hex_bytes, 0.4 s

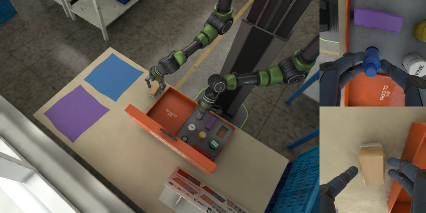R -20 1120 701, -10 98 -18, 87 0 -49, 52, tips 0 -35 145, 12 34 147, -12 35 147. L 240 1086 516, 1 100 4, -53 4 -84, 22, tips 0 19 145, 12 -20 146, -12 -19 146. Base. Camera 1964, 1 89 46, 100 -1 0

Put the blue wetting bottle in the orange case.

8008008008008008009698008008008008008008008008008097F680F7ED8117FFF1D800800800800800800800800800800800800
